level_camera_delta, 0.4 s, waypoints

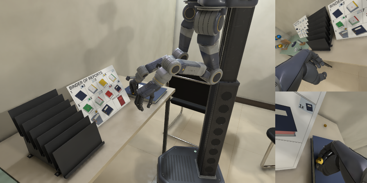R -36 695 1309, 1 100 0, -48 0 87, 16, tips 14 31 124, 21 63 125, 4 61 125, -13 59 122, -28 61 109. L 31 498 794, 0 100 0, 99 0 17, 20, tips 15 -29 124, 21 -64 126, 4 -64 125, -12 -65 122, -28 -67 109. Base. Camera 739, 0 47 88, 100 1 0

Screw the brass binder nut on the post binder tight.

R495499500500539500486t504513496i500493498m500497499r500500500l500501500 L499500500500500499499t500500500i500500500m500500500r500501500l500500500 B500501500
